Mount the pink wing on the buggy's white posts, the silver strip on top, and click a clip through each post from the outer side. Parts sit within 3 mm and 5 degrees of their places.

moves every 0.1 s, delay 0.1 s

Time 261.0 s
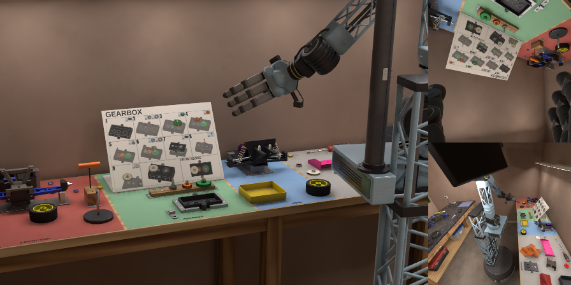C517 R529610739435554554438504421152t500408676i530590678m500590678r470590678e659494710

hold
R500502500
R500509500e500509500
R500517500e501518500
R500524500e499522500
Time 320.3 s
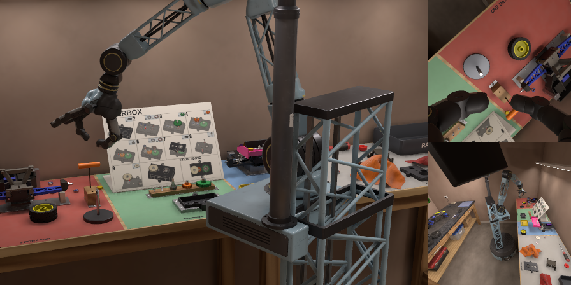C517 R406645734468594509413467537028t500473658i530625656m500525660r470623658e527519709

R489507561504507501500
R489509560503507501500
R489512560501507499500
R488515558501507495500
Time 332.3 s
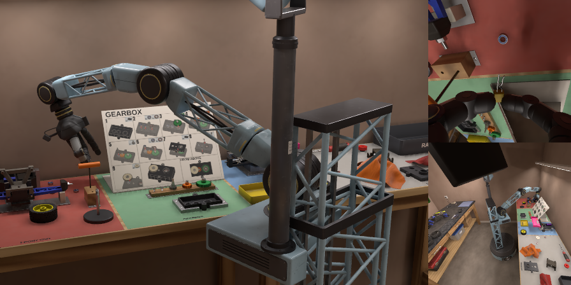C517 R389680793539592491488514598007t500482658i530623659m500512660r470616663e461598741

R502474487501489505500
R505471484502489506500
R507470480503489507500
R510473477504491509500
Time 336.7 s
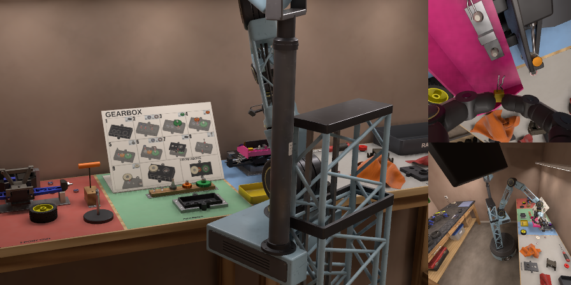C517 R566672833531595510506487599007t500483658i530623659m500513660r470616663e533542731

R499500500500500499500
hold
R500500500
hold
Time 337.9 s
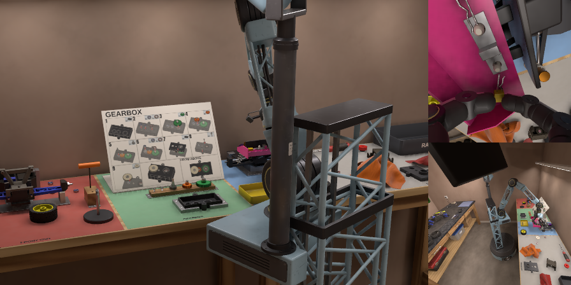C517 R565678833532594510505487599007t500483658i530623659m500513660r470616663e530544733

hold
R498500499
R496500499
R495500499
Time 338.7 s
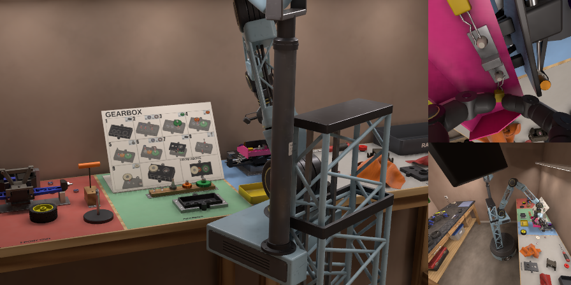C517 R562679833532594510505487599007t500483658i530623659m500513661r470616663e529544733

hold
hold
R500500500499500506500t500504498i500501499m500494497r500502498
R501500500498500513500t500499500i500501500m500499500r500499500
R502499500498500516500m500501500r500499500
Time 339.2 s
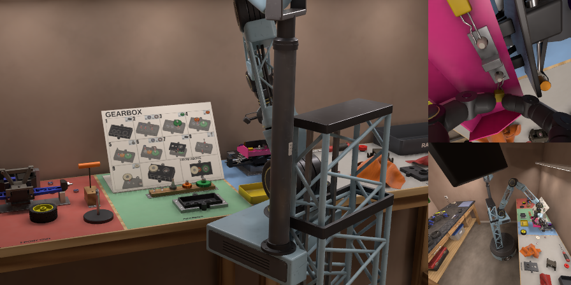C517 R562679833529595510506488599006t500483658i530623659m500513661r470617663e531544733

R502499501498500516500r500499501
R502500502499500515500t500498500m500502500
R503500503499500513500t500498500m500502500
R502499505t500495500m500505500r500502499
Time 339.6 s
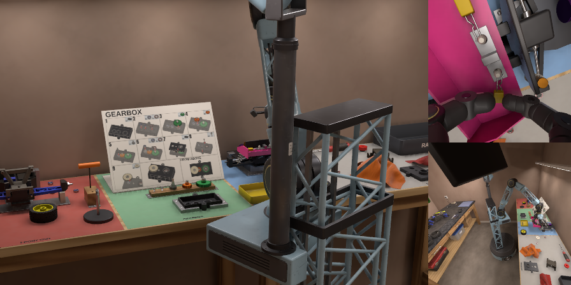C517 R562679833507599507508492599008t500482658i530622659m500514661r470616663e541543735

R500499508t500497500r500504497
R498500509500500501500t500499500i500502498m500504499r500506496
R499500509r500506496
R499500506m500500499r500504497
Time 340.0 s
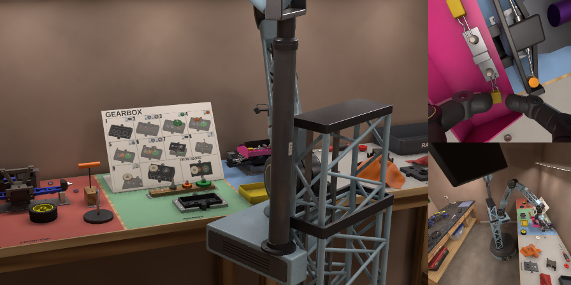C517 R562679836501600507508493599016t500479658i530622659m500518661r470620661e544544738

R499500501i500503497r500502498
R500499498
R501498497
R500499497i500504496
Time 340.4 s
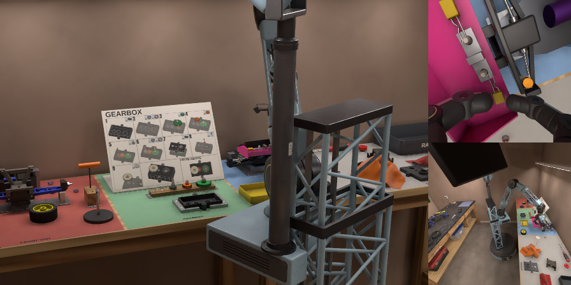C517 R562678837500600507508493599016t500479658i530622660m500518660r470624657e544544738

hold
hold
hold
R501500502499495500500i500503497
R502501504499490500500
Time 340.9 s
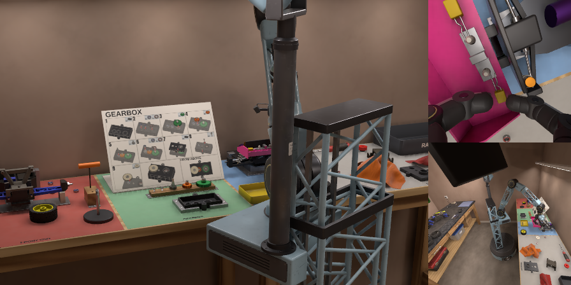C517 R562678837500600507508493599016t500479658i530622660m500518660r470624657e544544738

R502503504499490500500
R502503502499492500500
R501502501
R500501501500498500500i500503497
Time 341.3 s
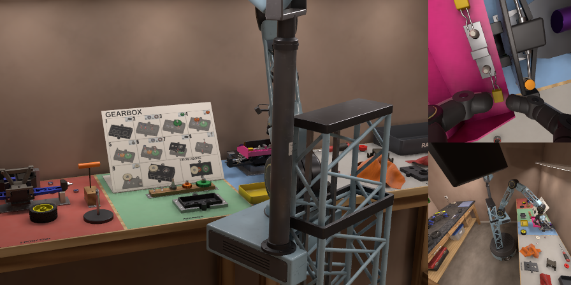C517 R563679838500600505495495600016t500479658i530621660m500518660r470624657e545545740

hold
hold
Rt500502500i500504496m500498500
Rt500505500m500495500
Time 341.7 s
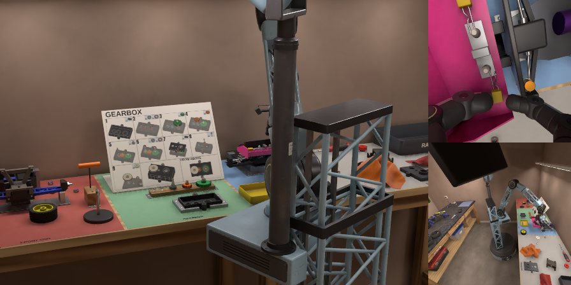C517 R563679838499600505493495600016t500479658i530620661m500518660r470624657e545545741

hold
Rt500504500m500495500
Rt500500499m500498499
Rt500502498i500503498m500494497r500496503
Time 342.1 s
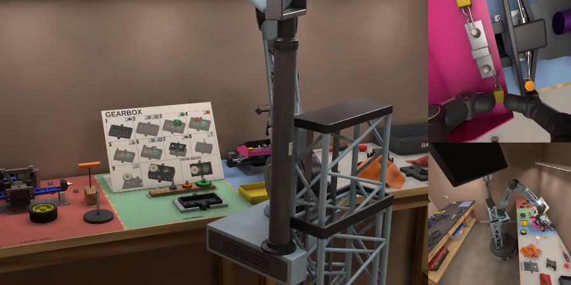C517 R563679838499600505493495600009t500483658i530620661m500515661r470624657e545545740

Rt500505496i500499501m500490494r500493506
Ri500495504r500492506
Rt500506497i500492506m500492496r500492506
Ri500492506m500491496r500492506
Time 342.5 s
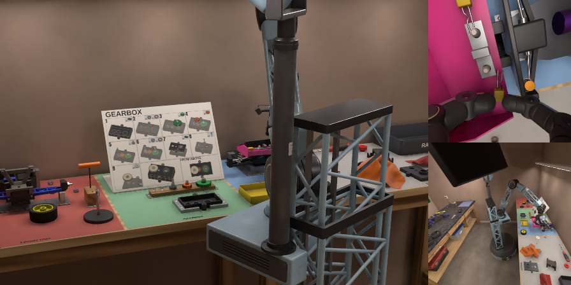C517 R563679838499600505493495600007t500483657i530618663m500513659r470617663e545545740

Rt500507497i500493505m500490495r500492505
Ri500492505r500492505
Rm500489495r500492505
Ri500494503r500492504
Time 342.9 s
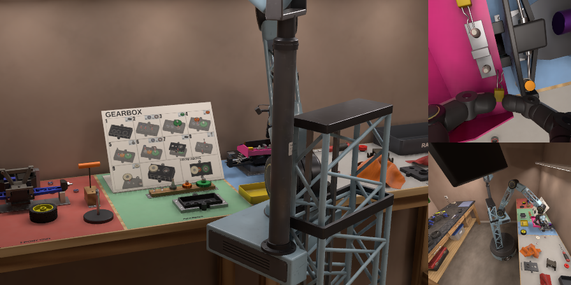C517 R563679838499600505493495600007t500483658i530608670m500513660r470608669e545545740

Ri500505497r500504497
Rt500507496i500507495r500507495
Rr500507496
Ri500507495r500507495
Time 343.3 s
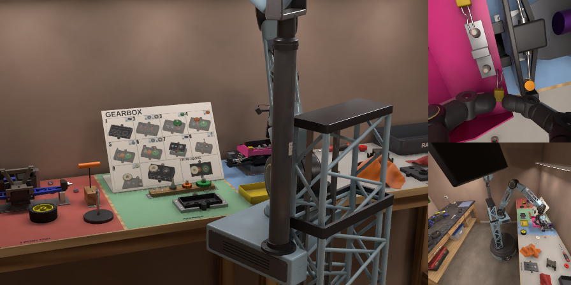C517 R563679838499600505493495600007t500483658i530610668m500513660r470609667e545545740

Ri500507495r500507495
Ri500507495r500507495
Ri500507495
hold
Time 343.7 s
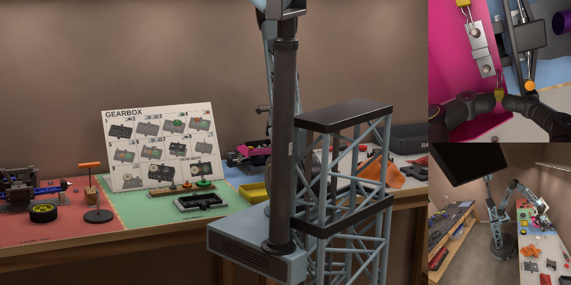C517 R563679838499600505493495600007t500483658i530618663m500513660r470617662e545545740

hold
hold
hold
hold
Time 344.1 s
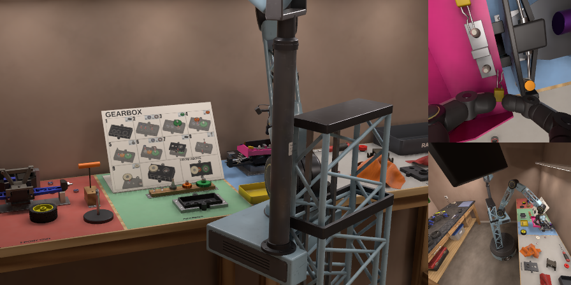C517 R563679838499600505493495600007t500483658i530622660m500513660r470618662e545545740

hold
hold
hold
hold
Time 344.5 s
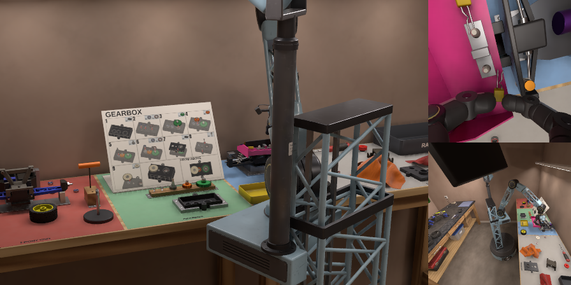C517 R563679838499600505493495600007t500483658i530622660m500513660r470618662e545545740

R502500499500501500500
R503499497
R504499495500501500500
R505499495
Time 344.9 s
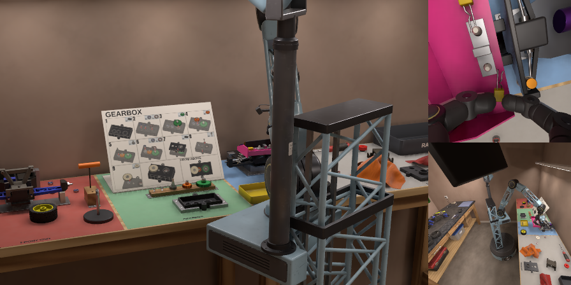C517 R563679837499600505494495600007t500483658i530622660m500513660r470618662e545545740

R504500495
R503501495
R501501495
R499501497
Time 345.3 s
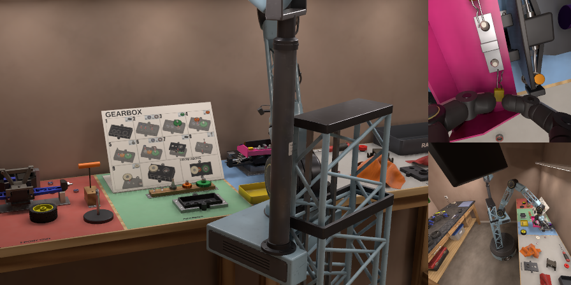C517 R565679835499600505495495600007t500483658i530622660m500513660r470618662e546544739

hold
R498501500
R496501499
R495501499
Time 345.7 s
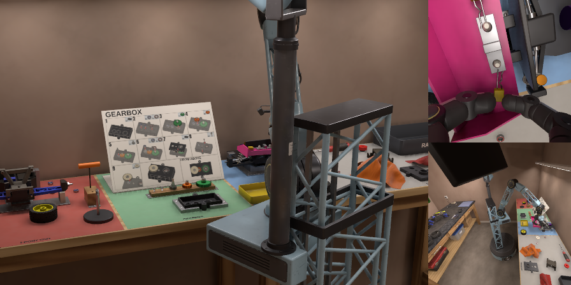C517 R565679835499600505495495600007t500483658i530622660m500513660r470618662e546543738

R495501499
R494501499
R493501498
hold
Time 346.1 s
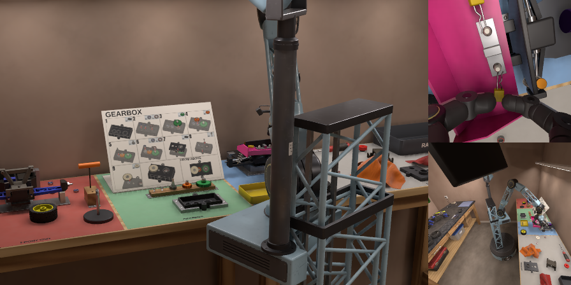C517 R563679834499600505495495600007t500483658i530622660m500513660r470618662e546543738

hold
hold
R498500499500501500500
R498500499500502500500
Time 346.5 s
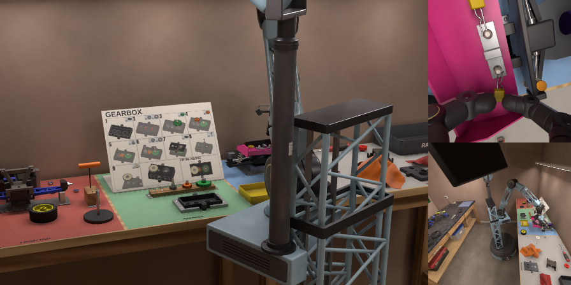C517 R563679834499600505495495600007t500483658i530622660m500513660r470618662e546543737

R498500498500502500500
R499501498500502500500
R499500499500502500500
hold
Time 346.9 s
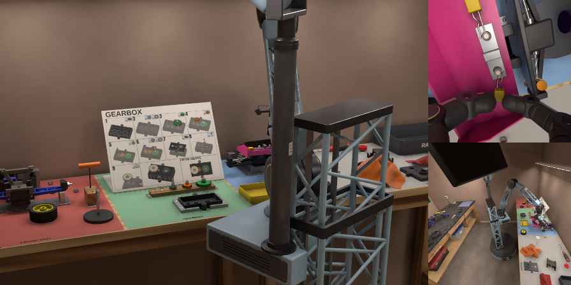C517 R562679834500600506499494600007t500483658i530622660m500513660r470618662e545543737

hold
Rt500505497i500502498m500492496r500502499
Rt500502499i500501499m500497499r500501500
Rt500499500i500499500m500501500r500499500
Ri500499501
Rt500498500
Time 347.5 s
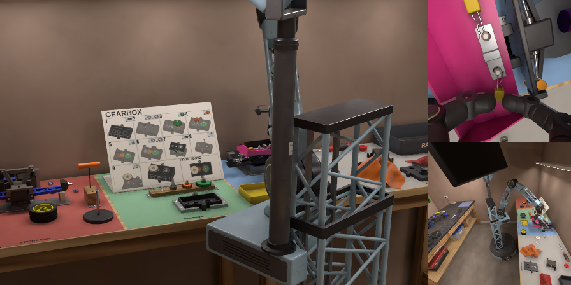C517 R562679834500600505499495600007t500483658i530622659m500514660r470617662e545543737

Rt500498500m500502500
Rt500496500m500504500
Rt500497500m500505500
Rm500503500
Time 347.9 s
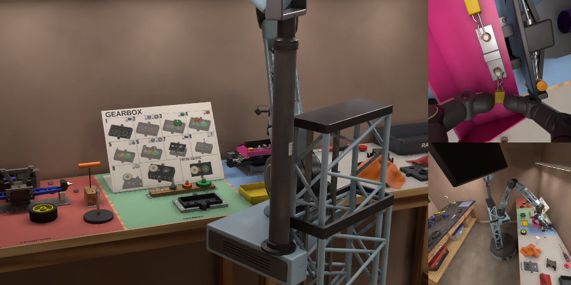C517 R562679834500600505499495600012t500480658i530622660m500516660r470617661e545543737

Ri500501499m500502500r500502499
Ri500502498r500505497
R500500501r500505497
R500500503i500502498r500504497
R500500505r500503498
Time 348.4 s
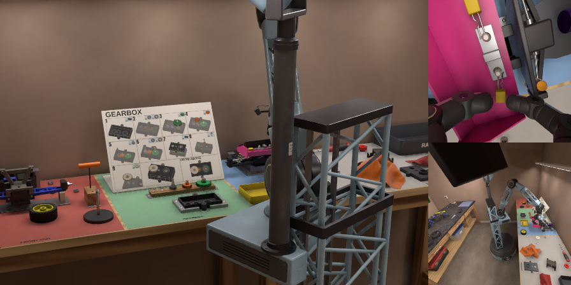C517 R562679834500600505499495600016t500479658i530623658m500519660r470622659e545543737

R499500507
R499500507
R498500507
hold
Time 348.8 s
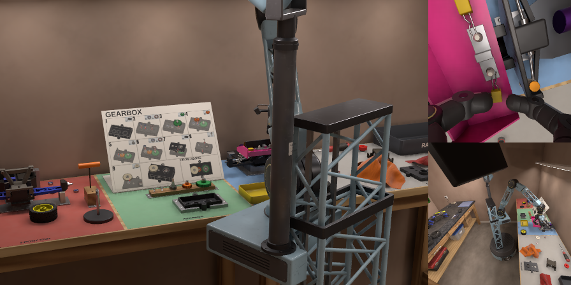C517 R562679837500600505499495600016t500479658i530624657m500519660r470625656e545544739

hold
R500499499
R501498497
hold
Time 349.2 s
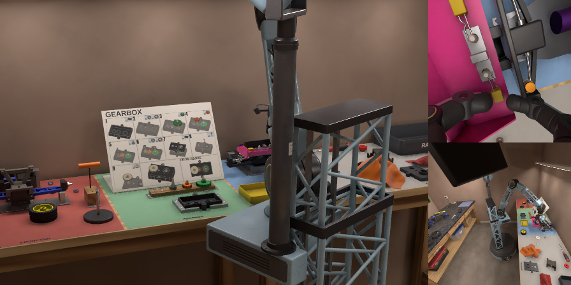C517 R561679837500600505499495600016t500479658i530624657m500519660r470625657e545544739

hold
hold
R500494500t500498500m500502500
R500488500t500495500m500505500
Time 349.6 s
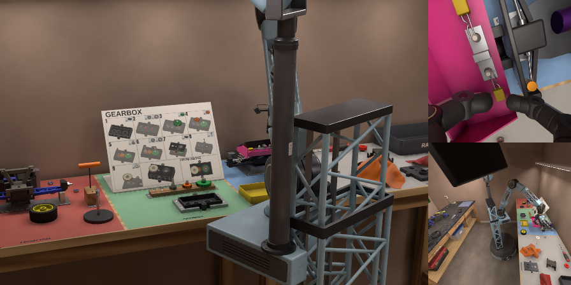C517 R562679837500600505499495600016t500479658i530624657m500519660r470625657e545544738

R500482500t500491500m500509500
R499480499500501500500t500489500m500511500
R497479498501507500500t500488501m500512500
R494480497502515501500t500488506m500512506
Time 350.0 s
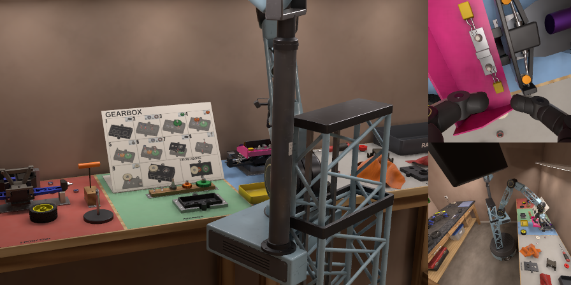C517 R562672837500600506500494600031t500472658i530624657m500526660r470625657e545542735

R490483495503525503500t500488511m500512511
R487486494504534504500t500489514m500510514
R486488494503538504500t500489513m500510512
R485491494500539505500t500489509m500510508
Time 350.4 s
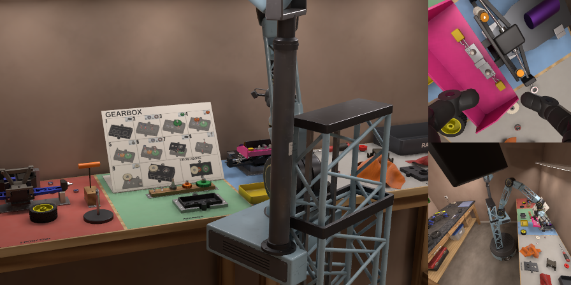C517 R558665835499599510535490593060t500458667i530624657m500542670r470625657e544539727

R485494495497537504500t500489504m500511504
R486496495494533503500t500489501m500511501
R487499495492528502500t500489499m500512500
R489502496492523501500t500488500m500512500
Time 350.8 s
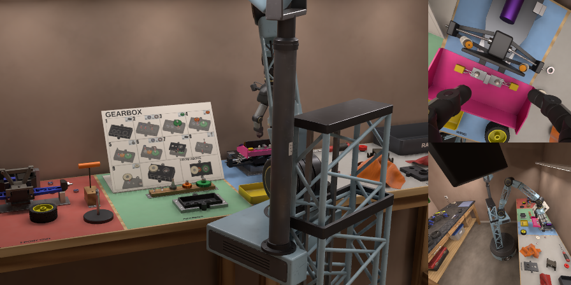C517 R551661832499600506582497557090t500442676i530624657m500556678r470625657e539539726

R491506498495516500500t500487500m500512500
R493509498497509500500t500487500m500512500
R496506498498504500500t500486500m500512500
R499503499t500489500m500511500
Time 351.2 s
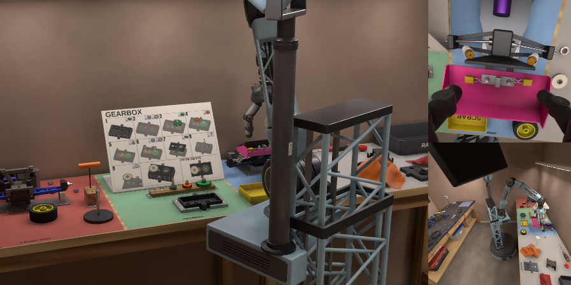C517 R547664831499600500592501539119t500428676i530624657m500571678r470625657e535541729

R500501500t500490500m500509500
Rt500492500
hold
Rt500498500
